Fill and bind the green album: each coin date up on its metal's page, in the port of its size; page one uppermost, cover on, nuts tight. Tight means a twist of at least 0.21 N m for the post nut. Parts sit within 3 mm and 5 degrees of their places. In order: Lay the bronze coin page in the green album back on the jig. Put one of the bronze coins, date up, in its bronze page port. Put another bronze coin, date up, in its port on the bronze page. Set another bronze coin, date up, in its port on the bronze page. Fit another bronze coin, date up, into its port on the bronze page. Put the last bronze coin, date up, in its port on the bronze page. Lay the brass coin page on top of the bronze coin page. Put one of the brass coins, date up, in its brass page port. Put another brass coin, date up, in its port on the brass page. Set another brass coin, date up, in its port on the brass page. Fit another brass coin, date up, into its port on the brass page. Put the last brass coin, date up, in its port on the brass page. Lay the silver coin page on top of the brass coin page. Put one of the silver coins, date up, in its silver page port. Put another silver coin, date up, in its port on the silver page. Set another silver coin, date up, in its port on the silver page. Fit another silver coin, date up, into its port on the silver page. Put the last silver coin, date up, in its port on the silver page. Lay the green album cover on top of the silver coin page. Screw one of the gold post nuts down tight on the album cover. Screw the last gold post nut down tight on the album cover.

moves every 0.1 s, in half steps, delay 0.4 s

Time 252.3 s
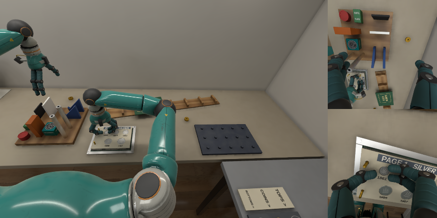C543 R434657369501600500594499535021t500480630i512519631m488518631e507608363 L368608404500600500495500600126t500583640i512418642m488418642e341569336

R500462500e499452498
R500470500e496464498
R500482500e499482498
R500492500
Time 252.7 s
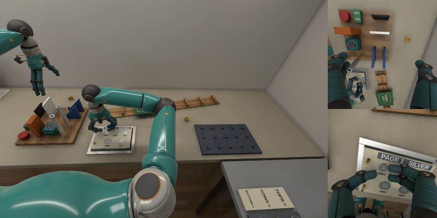C543 R434652369501600500594499535021t500480630i512519631m488518631e507605363 L368608404500600500495500600126t500583640i512418642m488418642e341569336

hold
hold
Rt500496502i500503502m500504502
R500500500t500478510i500522511m500522511
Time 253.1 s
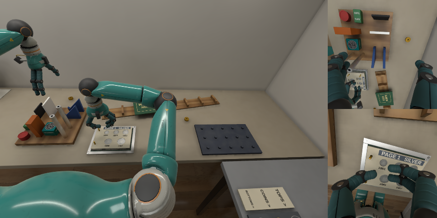C543 R434645369501600500594499535021t500480630i512519631m488518631e507597363 L368607404500600500495500600126t500583640i512418642m488418642e341569336

Rt500448510i500554512m500554512
Rt500431497i500570499m500570499
Rt500440486i500561486m500561486
hold
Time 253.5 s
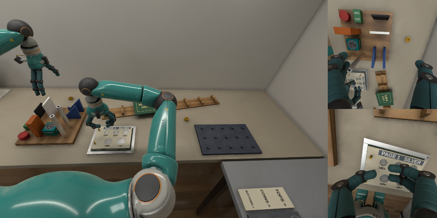C543 R434645369501600500594499535025t500478631i512521632m488521632e507597363 L368608404500600500495500600126t500583640i512418642m488418642e341569336

hold
Rt500496496
hold
R500494500t500508507i500491505m500490506
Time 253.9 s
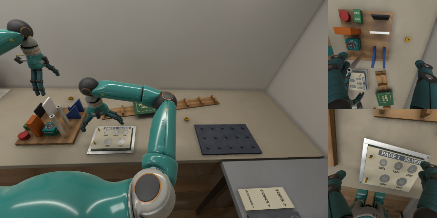C543 R434645369501600500594499535126t500406632i512594635m488594635e507597363 L368608404500600500495500600126t500583640i512418642m488418642e341569336

R500484500t500512510i500487508m500487508
R509478511500506500500t500511509i500488507m500488507
R525478526500516500500t500502501i500499500m500499500
R545482543500530500500t500502502i500497502m500498502
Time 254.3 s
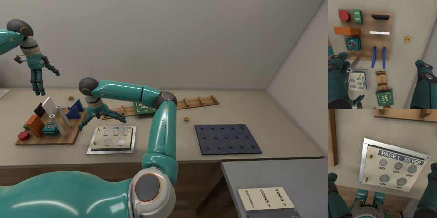C543 R434645369501600499594499535126t500399626i512602629m488601629e507597363 L368608404500600500495500600126t500583640i512418642m488418642e341569336

R565488560500546500500t500500501m500499501
R574492570500558500500t500504503i500495503m500495503
R578496575500564500500t500502501i500499501m500498501
R578498575500568500500
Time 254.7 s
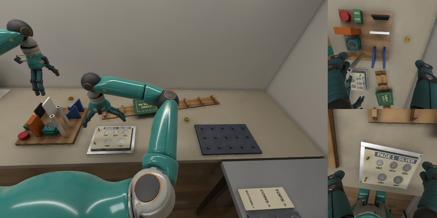C543 R438640373501600499596499528126t500409634i512591636m488590636e509595363 L367608404500600500495500600126t500583640i512418642m488418642e341569336

R578500575500572500500
R577500573503572500500
R577500573503572500500
R578500575502572499500
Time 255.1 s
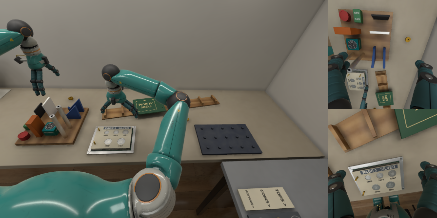C543 R454639388501600499599499484126t500411637i512587638m488587638e519594360 L368608404500600500495500600126t500583640i512418642m488418642e341569336

R578502575502570499500
R576502572502566499500
R572504567502558499500
R562506560503548500500
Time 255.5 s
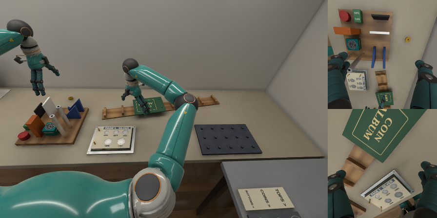C543 R471639403500600499577499436126t500411636i512588638m488587638e527594358 L368608404500600500495500600126t500583640i512418642m488418642e341569336

R549508547503536500500
R535510534502524499500
R519514518502512499500
R507512508500504500500
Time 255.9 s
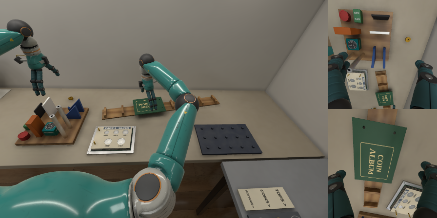C543 R487640418500600499539499408126t500411636i512588638m488587638e527594358 L368608404500600500495500600126t500583640i512418642m488418642e341569336

R501508502500502500500
R500502500
hold
hold
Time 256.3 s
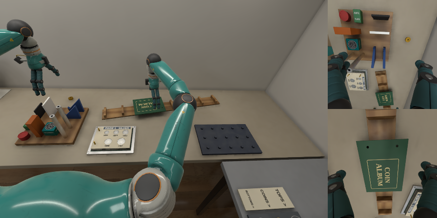C543 R493642424500600499525499403126t500411636i512588638m488587638e525595359 L368608404500600500495500600126t500583640i512418642m488418642e341569336

hold
R500508497
R500518497
R502530499
R502538499
R502542499
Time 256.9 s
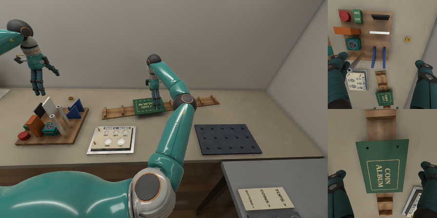C543 R493643424500600499524499403126t500411636i512588638m488587638e526596359 L368608404500600500495500600126t500583640i512418642m488418642e341569336

R500538500t500502502i500495503m500497502
R500528500t500510507i500487508m500489507
R499516498t500511507
Rt500512507i500488506m500490507
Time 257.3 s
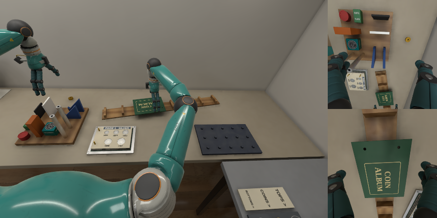C543 R493649424500600499524499403126t500411636i512588638m488587638e527598358 L368608404500600500495500600126t500583640i512418642m488418642e341569336

Rt500510504i500488503m500490504
Rt500503501i500501500m500488502
Rt500505502i500495502m500494502
Rt500517506i500487505m500489504
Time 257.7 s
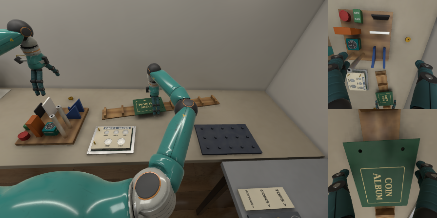C543 R493655424500600499524499403126t500418642i512579644m488580643e528601358 L368608404500600500495500600126t500583640i512418642m488418642e341569336

Rt500528508i500478506m500482506
Ri500480506m500481506
R501502502497500500500t500534508i500474505m500474505
hold
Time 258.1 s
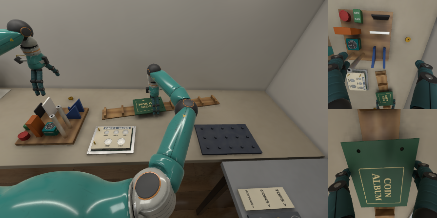C543 R493655424500600499524499403126t500421643i512575645m488574645e528602358 L368608404500600500495500600126t500583640i512418642m488418642e341569336

R500502500m500475505
R500500500t500533508
R500490500
R499478498500498500500
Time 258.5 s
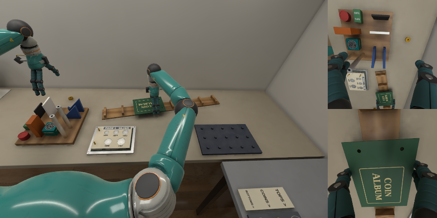C543 R493655424500600499524499403126t500423644i512573646m488573646e528601358 L368608404500600500495500600126t500583640i512418642m488418642e341569336

R488466486500482500500
R476462473500462500500
R467468459500446500500
R460478450500436500500
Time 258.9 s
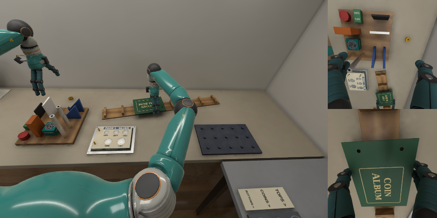C543 R494654424500600498524498403126t500422644i512572646m488572646e527601359 L368608404500600500495500600126t500583640i512418642m488418642e341569336

R457486447498432501500
R457492447498430501500
R461496449498430501500e507492496
R462496451497430500500
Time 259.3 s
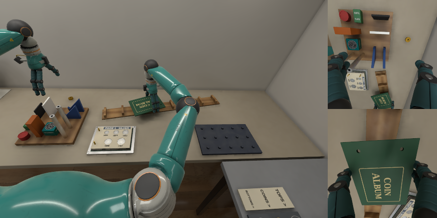C543 R489647419501600499547499412126t500422644i512572646m488572646e529598357 L368608404500600500495500600126t500583640i512418642m488418642e341569336

R462496453497430500500
R462502453497430500500
R463500455498430501500
R463500455498430501500
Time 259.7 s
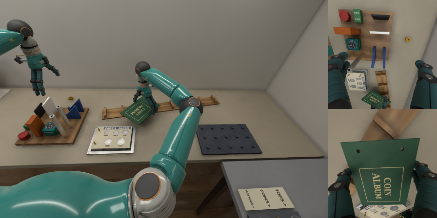C543 R480645408501600499585499447126t500422644i512572646m488572646e532597356 L368608404500600500495500600126t500583640i512418642m488418642e341569336

R463498455497432500500
R462498456497432500500
R461500455497430500500
R462500453497430500500
